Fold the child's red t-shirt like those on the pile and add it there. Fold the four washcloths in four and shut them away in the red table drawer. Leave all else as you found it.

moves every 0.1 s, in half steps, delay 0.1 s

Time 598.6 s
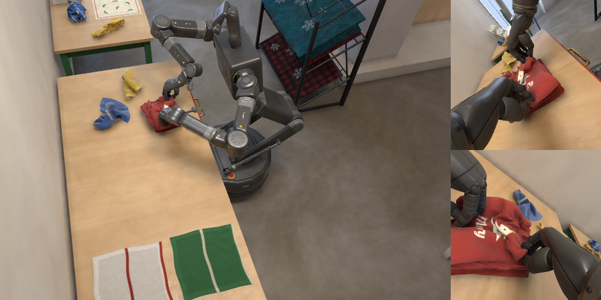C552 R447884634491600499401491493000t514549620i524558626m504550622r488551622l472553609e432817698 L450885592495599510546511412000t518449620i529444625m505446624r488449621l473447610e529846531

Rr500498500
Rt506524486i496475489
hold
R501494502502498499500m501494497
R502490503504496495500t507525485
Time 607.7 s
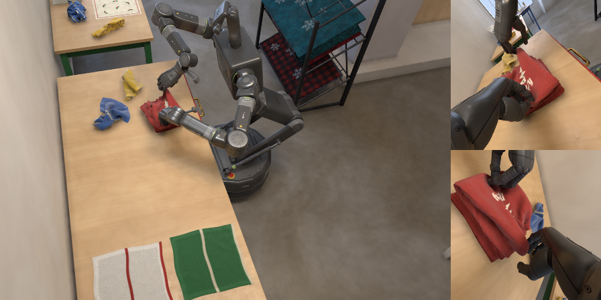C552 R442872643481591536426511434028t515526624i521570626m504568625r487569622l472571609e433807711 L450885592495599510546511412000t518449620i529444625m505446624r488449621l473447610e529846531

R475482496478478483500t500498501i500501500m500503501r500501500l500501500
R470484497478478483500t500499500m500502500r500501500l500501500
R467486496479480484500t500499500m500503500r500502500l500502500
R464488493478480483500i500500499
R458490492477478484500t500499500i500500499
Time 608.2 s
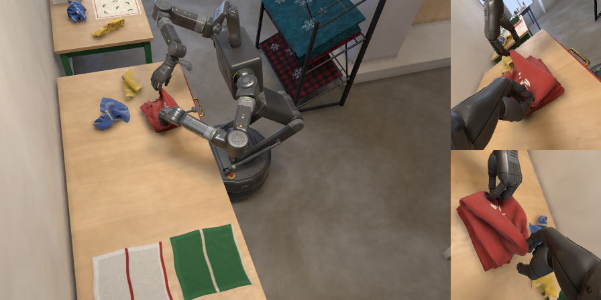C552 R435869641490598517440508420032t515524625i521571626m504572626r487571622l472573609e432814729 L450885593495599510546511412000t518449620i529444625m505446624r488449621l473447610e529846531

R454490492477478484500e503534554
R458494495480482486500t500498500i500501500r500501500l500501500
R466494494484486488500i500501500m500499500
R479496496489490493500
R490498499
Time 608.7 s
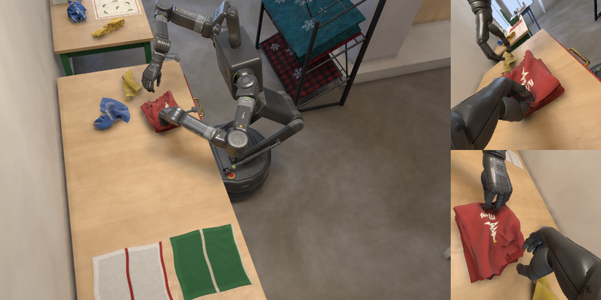C552 R426868638500600501453501412035t514522625i521572625m504572626r487572622l472574609e432821739 L450885593495599510546511412000t518449620i529444625m505446624r488449621l473447610e529846531

Ri500499500
hold
R501498502
hold
R500498500
R500498493498506501500
R498498485498514504500t501500500
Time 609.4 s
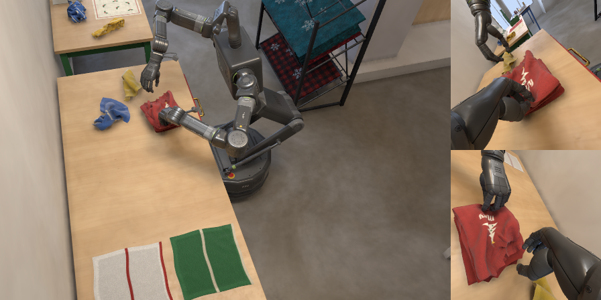C552 R426868638500600500454500411034t514522625i521571625m504571626r487572622l472574609e432821739 L450885593495599510546511412000t518449620i529444625m505446624r488449621l473447610e529846531

R497498474494522506500
R496500465492528507500
R495502464492532507500
R495502464493532508500t500501499r500499500l500499500
R495502468493532508500
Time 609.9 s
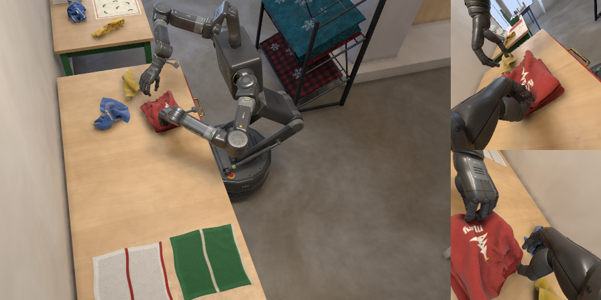C552 R424869630495600496436494424034t515522625i521571625m504571626r487572622l472574609e431821731 L450885592495599510546511412000t518449620i529444625m505446624r488449621l473447610e529846531

R497502471493532508500e496492449
R499504475492534507500
R500504477492532507500t500499500i500501500
R501506481492532507500t500504500i500498500m500498499
R502506487493530508500t500500501i500499500m500499499
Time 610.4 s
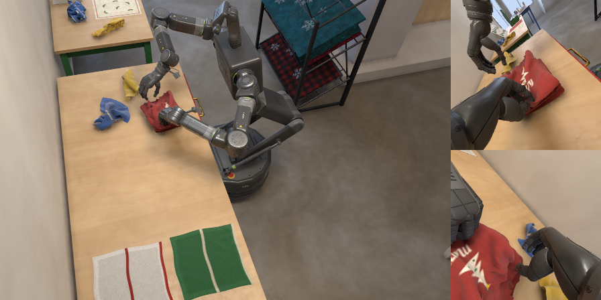C552 R423870623488599492418485444033t515523624i521571625m504571626r487571622l472573609e429820719 L450885592495599510546511412000t518449620i529444625m505446624r488449621l473447610e529846531

R504508491495522507500t500504500i500498500m500498500
R505512493498512504500t500499500i500501500m500500501
R503518494t500499500
R504522495i500501500m500501500
R502526496
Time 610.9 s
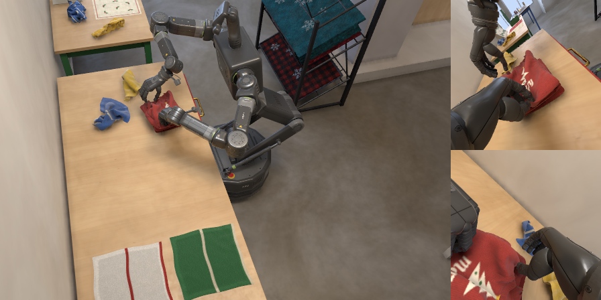C552 R423874620483598492412481456031t515524624i521571625m504570626r487571622l472573609e429822711 L450885592495599510546511412000t518449620i529444625m505446624r488449621l473447610e529846531

R503528498e499512491
R502524499
R503518501
hold
hold
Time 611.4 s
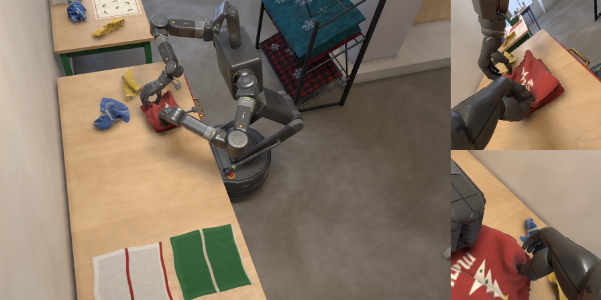C552 R423880619483598492412481456032t515524624i521571625m504571625r487571622l472573609e429825709 L450885592495599510546511412000t518449620i529444625m505446624r488449621l473447610e529846531

hold
Rt500502500i500498500m500497500r500497500l500498500
Rt500504500m500499500r500494500l500494500
Rt501513497i500494499m500497499
Rt500502500i500499500m500499500r500499500l500498500
R502498503i500499500m500497500r500500499
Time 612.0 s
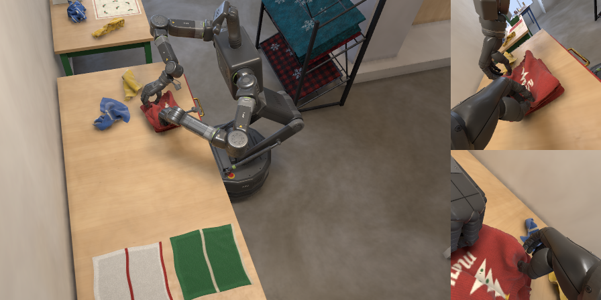C552 R424880619483598492412481456021t516531623i521567625m504568625r487566622l472568609e429825709 L450885592495599510546511412000t518449620i529444625m505446624r488449621l473447610e529846531

Rt499498501m500499500r500498500l500498500
R504498502t500509498i500495499m500498499r500496500l500497500
Rt500502500i500496500m500497500r500498500l500498500
R504498502t501508498i500497499m500497499r500498500l501498500
Rt502519493i500491497m500494498r500498500l501497500
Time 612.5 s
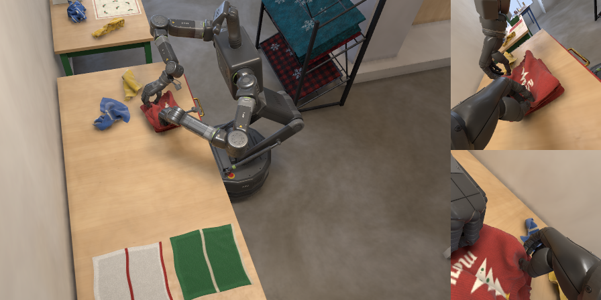C552 R424880619483598492412481456015t515534623i521563625m504564625r487563621l472566609e429825709 L450885592495599510546511412000t518449620i529444625m505446624r488449621l473447610e529846531

Rt504531485i499484494m500491496r500497500
Rt503527486i499485495m501492497
R502496503i499486495m501493498r500498500l500498500
Ri500485495r500498500
R504496502t503522488i500484494m500492498r500498500l500498500
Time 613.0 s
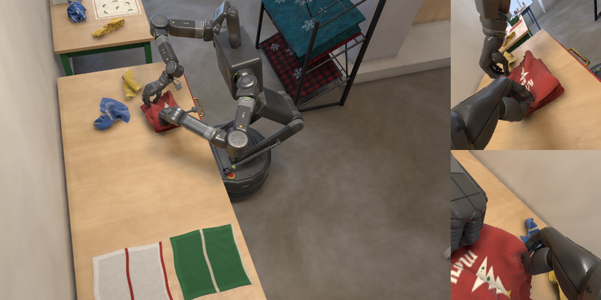C552 R424880620483598492412481456000t516546619i520561624m505560623r487560622l473562609e429825709 L450885592495599510546511412000t518449620i529444625m505446624r488449621l473447610e529846531

Ri500483494r500498500l500498500
Rt503523487m500491497r500498500l500498500
Rt503524487i500482493r500498500l500498500
R504498502i499481493r500498500l500498500
Rm500491497
Rt503524486m500490496r500498500l500498500
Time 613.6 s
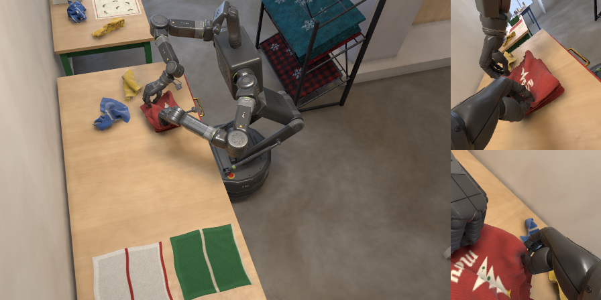C552 R424879619483598492412481456000t516546620i521561625m504559624r487557622l473559609e429825709 L450885592495599510546511412000t518449620i529444625m505446624r488449621l473447610e529846531

Rt504525486i500480492
Rm501490496
Rr500499500l500499500
R499494503t504526486i500479492
R499490503502500499500t504526485
R499486503506498499500m501489495r500499500l500499500
R501482502509496499500t504527484i500478491
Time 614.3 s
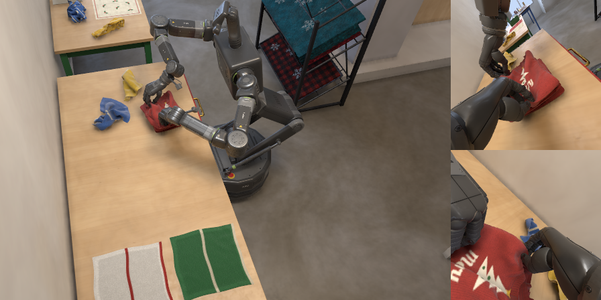C552 R424879620483598493412482456000t516546621i520561625m504558625r487554622l472556609e429824709 L450885592495599510546511412000t518449620i529444625m505446624r488449621l473447610e529846531

R502480503511494498500
R500480504512494497500
R498482504513492499500
R495484503517492502500
R493486504518492503500
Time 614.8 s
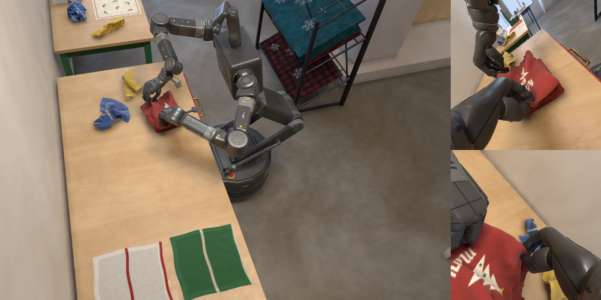C552 R424875620485599501414487451000t517546621i523560625m505558625r487553622l472555609e430821708 L450885592495599510546511412000t518449620i529444625m505446624r488449621l473447610e529846531

R490488503519492505500e507476484
R489492504516492504500
R489492504514492504500
R494496506510494501500
R498496504
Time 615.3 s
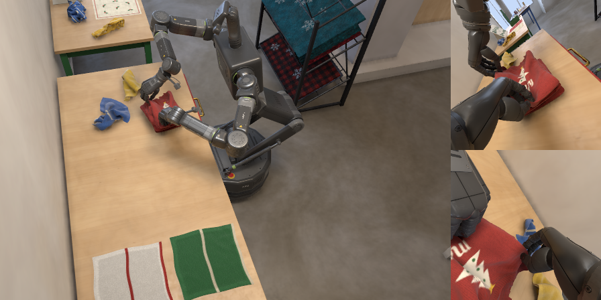C552 R421873621481597515418493443000t517546621i523560625m505558625r487553622l472555609e431816705 L450885592495599510546511412000t518449620i529444625m505446624r488449621l473447610e529846531

hold
hold
hold
hold
hold
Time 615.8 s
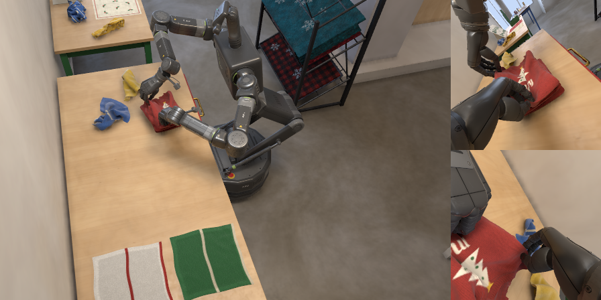C552 R421873621481597516419493442000t517546621i523560625m505558625r487553622l472555609e431816705 L450885592495599510546511412000t518449620i529444625m505446624r488449621l473447610e529846531

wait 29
R503500501498502501500
R505502501496504500500
R509504499494504501500
R511506498492506502500
R512508500490506503500
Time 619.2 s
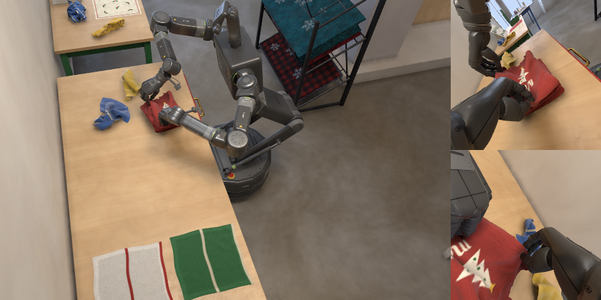C552 R422874621480597513417491445000t517546621i523560625m505558625r487553622l472555609e431817704 L450885592495599510546511412000t518449620i529444625m505446624r488449621l473447610e529846531

R512508500489506502500
R510506501491504501500
R507504500494504501500
hold
hold
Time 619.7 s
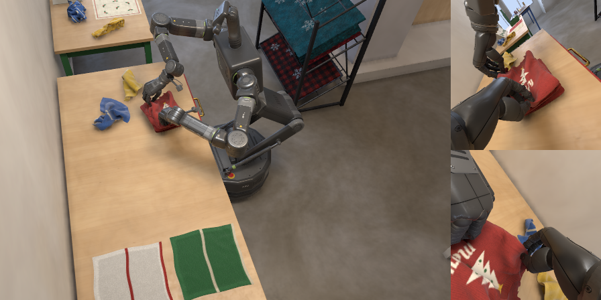C552 R424876620479598508416486448000t517546621i523560625m505558625r487553622l472555609e431819704 L450885593495599510546511412000t518449620i529444625m505446624r488449621l473447610e529846531

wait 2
Rt503527485i497479491
Rt501519491i497483494m500491497r500501500l500501500
Rt500501500i499493498m500498499r500505500l500505500
Rt499488503i501500500m500502500r500508500l500506500
Rt499486503m500503500l500506500
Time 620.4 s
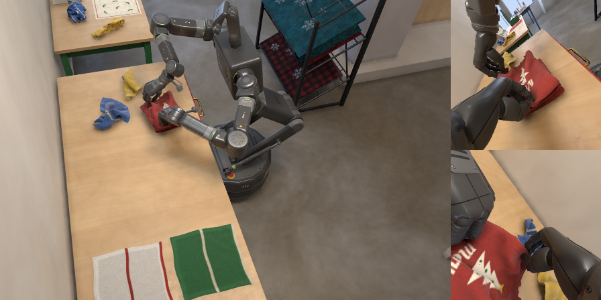C552 R424876620479598508416486448000t516546622i520560626m504558626r487555621l472557609e431819704 L450885592495599510546511412000t518449620i529444625m505446624r488449621l473447610e529846531

Rt499486503m500504501l500504500
Rt499494501i500501500m500502500
Rt500499500
hold
Rt500501500
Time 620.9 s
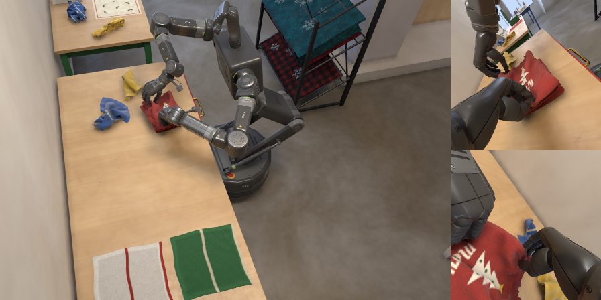C552 R424876620479598508416486448013t515532625i521561625m504561625r487561622l472563609e431819704 L450885592495599510546511412000t518449620i529444625m505446624r488449621l473447610e529846531

Rt500501500
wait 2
Rt500503500i500499500r500496500l500496500
R503498501t501510497i500495498m500498499r500494500l500494500
Rt500504500i500496500m500495500r500496500l500497500
Rt501509497i500495498m500497499r500497500l500497500
Rt502520491i499489496m500495498r500498500
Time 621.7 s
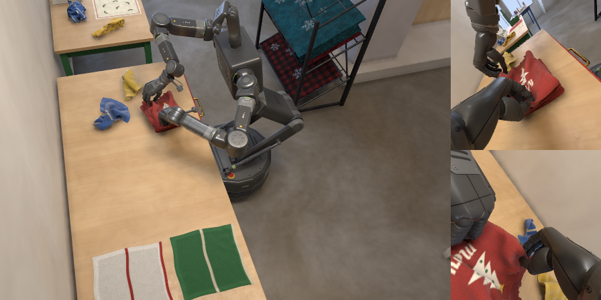C552 R424876620479598508416486448004t515538624i521557625m504558625r487557622l472559610e431819704 L450885592495599510546511412000t518449620i529444625m505446624r488449621l473447610e529846531

Rt504531484i499483493m500492496r500497500l500497500
Rt504531483i499482492
Rm500492496
Rt504528484i496481491m501493497r500499500l501498500
Ri493482492m501492497r500499500
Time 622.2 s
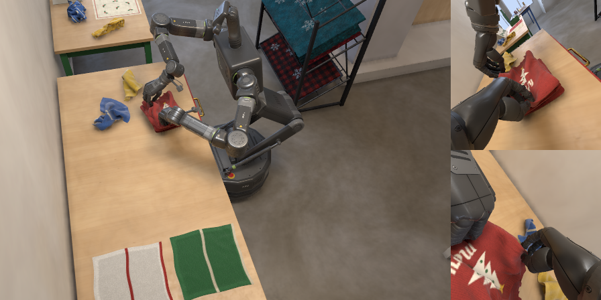C552 R424876620479598508416486448000t516547621i526556625m504555623r487553622l472555610e431819704 L450885592495599510546511412000t518449620i529444625m505446624r488449621l473447610e529846531

hold
Ri497479491r500499500
Rt507526485r500499500l500499500
Ri501477490
Rt508527485m501491496r500499500
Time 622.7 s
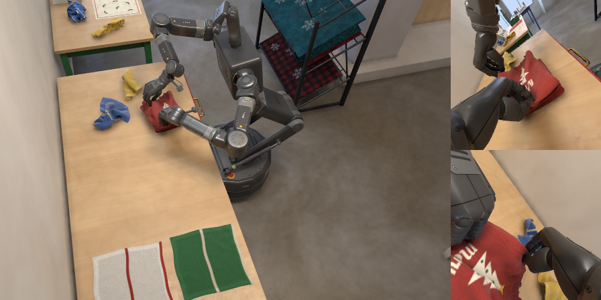C552 R424876620479598508415486448000t512547620i517559626m503556624r487552622l473554610e431819704 L450885592495599510546511412000t518449620i529444625m505446624r488449621l473447610e529846531

hold
Rm501490495r500499500
Rl500499500
hold
R503496501
R503492501502500499500
R503486501502498496500
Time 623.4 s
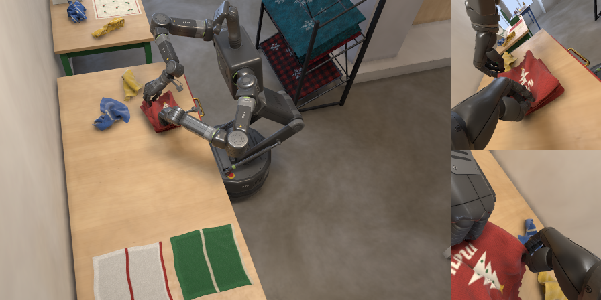C552 R425875620480598508415487448000t513548621i520559626m504556625r487551622l473552610e431819704 L450885592495599510546511412000t518449620i529444625m505446624r488449621l473447610e529846531

R500480500503496494500 L500496504
R497476499503496494500 L499496505
R495480499503496494500 L499496505
R495486499505496493500 L499498505
R492490498507496492500 L499498505
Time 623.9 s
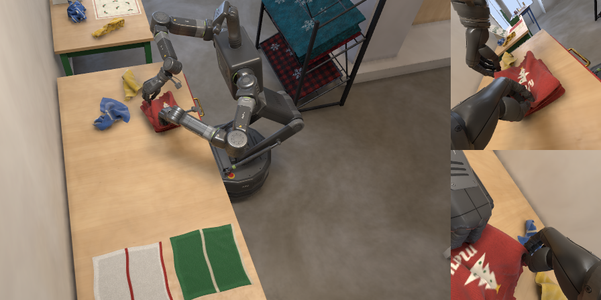C552 R424872619484598510417492445000t513548621i520559626m504556625r487551622l473552610e431817704 L450885593495599510546511412000t518449620i529444625m505446624r488449621l473447610e529846531

R486492496508496493500
R481496495508496493500e503496489 L498496504
R478498494508498493500e503496489
R478496494508498493500 L499498505
R478496494508498493500 L499498505
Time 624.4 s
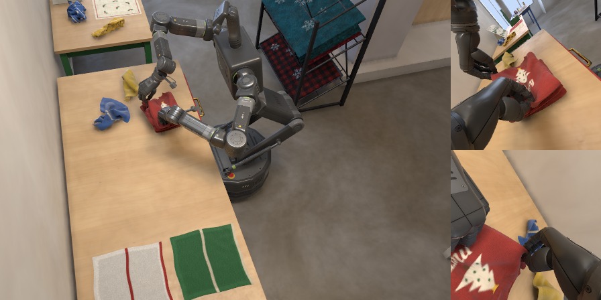C552 R420871618490598517418501443000t513548621i520559626m504556625r487551622l473552610e431816703 L449885593495599510546511412000t518449620i529444625m505446624r488449621l473447610e528846531

R480498493508496493500
R481502495508496493500 L500498504
R482502497505496493500 L500498504
R482504497505498493500
R481506495505498493500 L500498504
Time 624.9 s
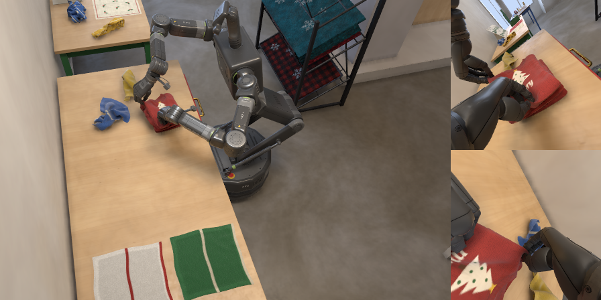C552 R415871616496597522420510441000t513548621i520559626m504557625r487551622l473552610e432817700 L449885594495599510546511412000t518449620i529444625m505446624r488449621l473447610e527846531

R484508496507496492500 L500498504
R486506496
R490506499504498495500 L500498504
hold
hold
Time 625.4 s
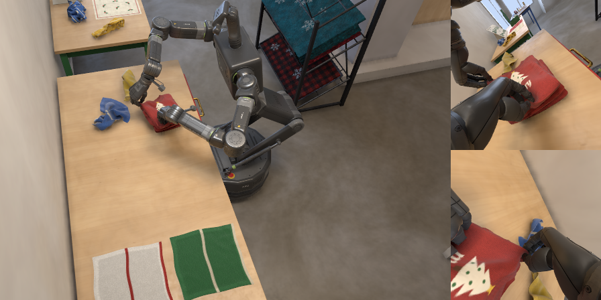C552 R411873615501596527422517440000t513548621i520559626m504557625r487551622l473552610e432819697 L448885595495599510546511412000t518449620i529444625m505446624r488449621l473447610e527846531

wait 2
R499496503
Lt502477486
Lt501484492i491516494m500505498r500499500l500499500
L501496502497500499500t499502500i492508497m500499500r500495500l500495500
L499496503495500499500t498515504i493498499m500495501r500492500
L499496505494500497500t499517505i495500499m500496502r500494500l500495500
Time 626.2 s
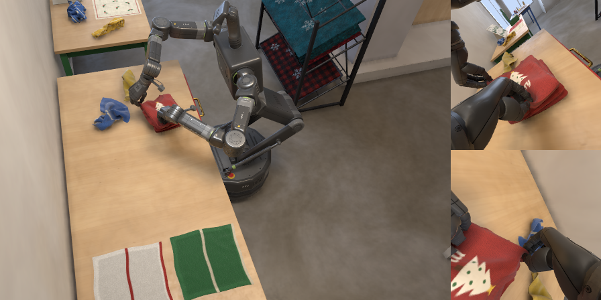C552 R411873615501596527422517440000t513548621i520559626m504557625r487551622l473552610e432819697 L448885594495600509546510412000t516449620i525442626m504446624r488446621l473445610e527846531

L499498505494500497500t499524506i496497499m500490502r500492500l500494500
L500498507494500497500t499512502i498498500m500494501r500496500l500494500
L500496507t500508500i500493500m500492500r500493500l501493500
L500496507496500498500t500499499i501498500m500500499r500498500l500497500
L498496508495500499500t500503500i501494500m500495500r500494500l500493500
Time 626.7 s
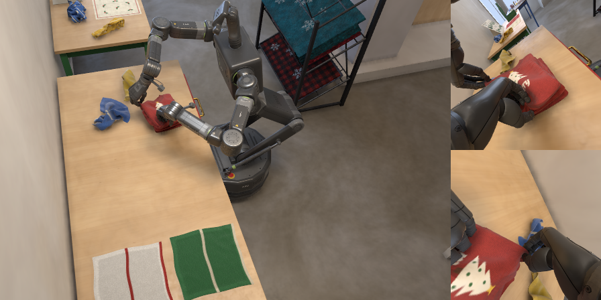C552 R411873615501596527422517440000t513548621i520559626m504557625r487551622l473552610e432819697 L448885595498600504546505411021t515472625i521436625m504435625r488436621l473435610e523845532

L498498508495500499500t500501500i500497500m500498500r500497500l499496500
L499496510495500499500t500507500i500492500m500493500r500492500l500492500
L500494507496500498500t500502500i500498500m500499500r500498500l500498500
L500488504t500506500i500495500m500495500r500494500l500494500
L501480502t500502500i500498500m500498500r500498500l500498500
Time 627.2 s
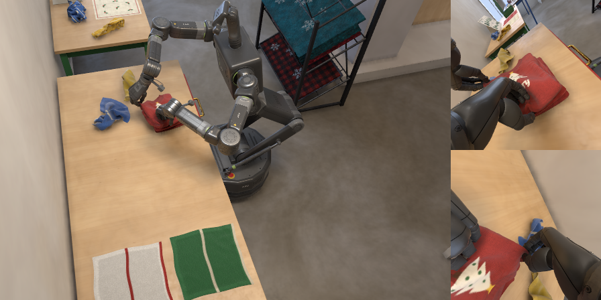C552 R411873615501596527422517440000t513548621i520559626m504557625r487551622l473552610e432819697 L447884596500600500546500411030t515476625i521431625m504431625r488430621l473428610e521845533

L502466499t500504500i500496500m500496500r500496500l500496500
L502458499t500502500i500498500m500498500r500499500l500499500
L505458497500496500500t500502500m500498500r500498500l500498500e502478496
L509462495500492500500
L517464485499486498500
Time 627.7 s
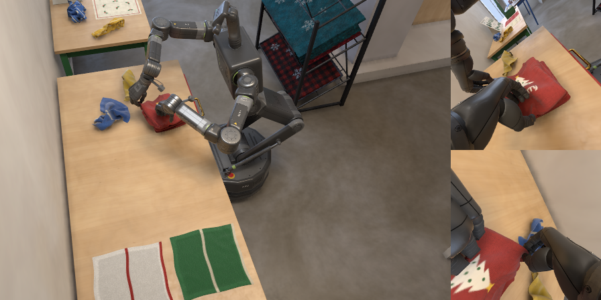C552 R411873615501596527422517440000t513548621i520559626m504557625r487551622l473552610e432820697 L448876596500600501548501412037t515479624i521427625m504427625r488426621l472424610e521842532

L523462480500484500500i500499500
L534462471500484500500
L541462467500484500500
L549464457500484500500
L555464452499484498500t500501500m500499500
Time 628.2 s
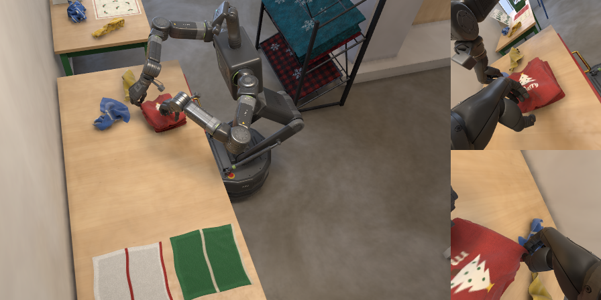C552 R411873615501596527422517440000t513548621i520559626m504557625r487551622l473552610e432820697 L456867588500600501560501420038t515480624i521426625m504427625r488426621l472424610e534837529

L563464445499484498500
L568462442500484500500
L574464436500484500500
L577464434500484500500
L570470441499486498500
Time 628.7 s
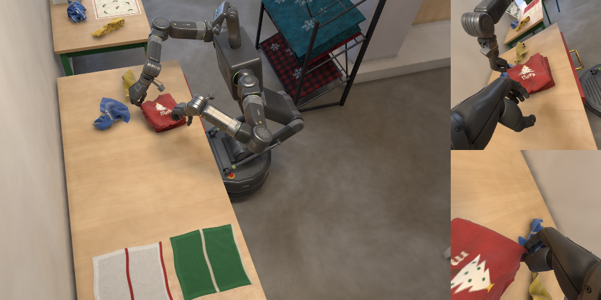C552 R411873615501596527422517440000t513548621i520559626m504557625r487551622l473552610e432820697 L471859574499600501570501428040t515480624i521426625m504426625r488426621l472424610e552835529

L551476456499490498500
L528488477
hold
hold
hold
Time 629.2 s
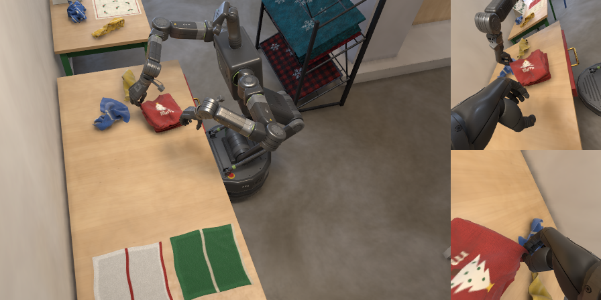C552 R411873615501596527422517440000t513548621i520559626m504557625r487551622l473552610e432820697 L480856566500600500574500432040t515480624i521426625m504426625r488426621l472424610e566833532

L501496502
R502498503501500502500
R500498504505500504500
R500500507511500507500e508486486
R501502509515498510500
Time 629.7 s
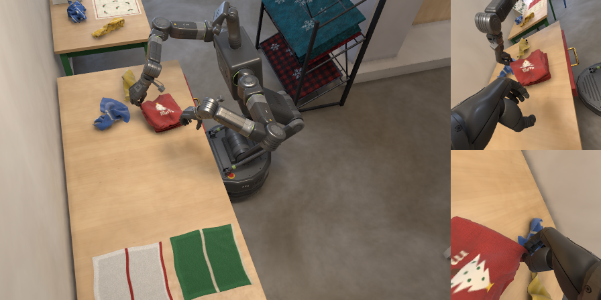C552 R411874616499595530421518441000t513548621i520559626m504557625r487551622l473552610e432819695 L480856566500600500574500432040t515480624i521426625m504426625r488426621l472424610e566833532

R501504513517498513500
R501506513518498515500
R500506512518500515500
R500508512520500514500
R500508512520500514500
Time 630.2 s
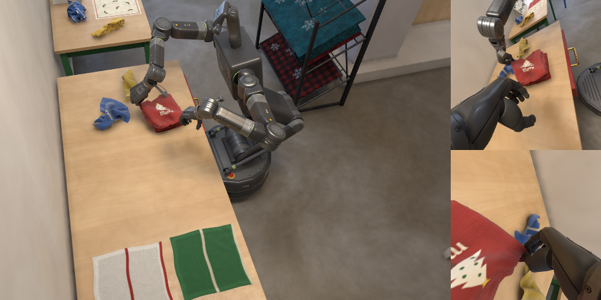C552 R410875618489590543420517442000t513548621i520559626m504556625r487551622l473552610e434817692 L480856566500600500574500432040t515480624i521426625m504426625r488426621l472424610e566833532

R501510513520500514500
R501512513520498514500
R502514511520498514500e506518475
R502512511516500512500e503526477
R502512508514500508500e502528483
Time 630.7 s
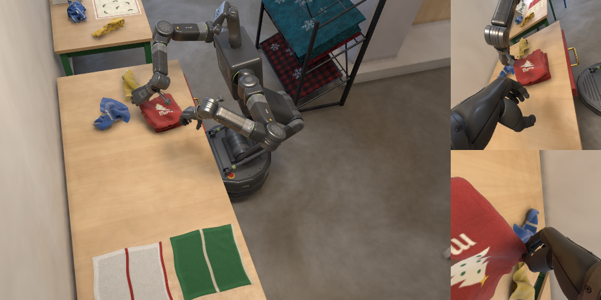C552 R410878621478579557419517445000t513548621i520559626m504556625r487551622l473552610e436817686 L480856566500600500574500432040t515480624i521426625m504426625r488426621l472424610e566833532

R501506506508500507500e502516487
hold
R500498504501500502500
hold
hold
hold
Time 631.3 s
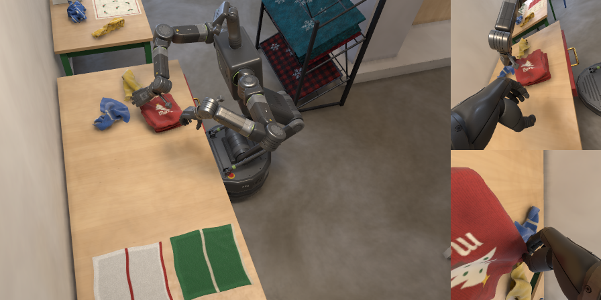C552 R410879622476575561418518446000t513548621i520559626m504556625r487551622l473552610e436821684 L480856566500600500574500432040t515480624i521426625m504426625r488426621l472424610e566833532

hold
R502500503501500497500
R502504503502500496500e498520497
R502510503504500495500e498528497
R502514503505500493500e499530494
R502514503505500493500e500524496
R502516503505500493500e500524496
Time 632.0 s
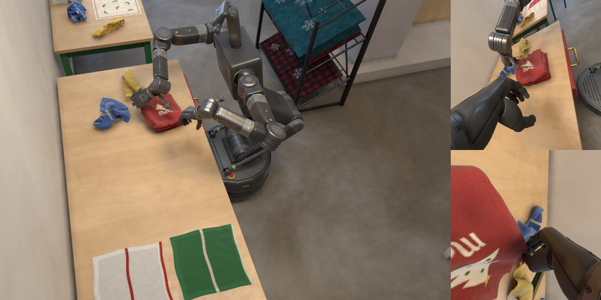C552 R410882622480574564419523446000t513548621i520559626m504556625r487551622l473552610e436826683 L480856566500600500574500432040t515480624i521426625m504426625r488426621l472424610e566833532

R502512503503500494500e499526494
R502508503503500494500e500524496
R502504503
hold
hold
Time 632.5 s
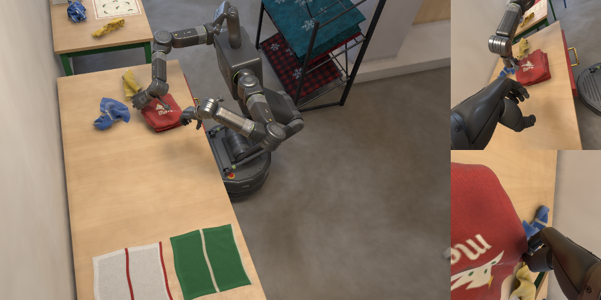C552 R410884623482574565420528447000t513548621i520559626m504556625r487551622l473552610e435830683 L480856566500600500574500432040t515480624i521426625m504426625r488426621l472424610e566833532

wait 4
Rt506524487i499478491m501491496l500501500
Rt504511495i500486495m500495498r500503500l500503500
R502496503t502492502i501497498m500501500r500508500l500506500
R500496504t502486503i501501499m500504500r500508500l500507500
Rt502484504i500501499r500507500
Rt502487503r500503500l500505500
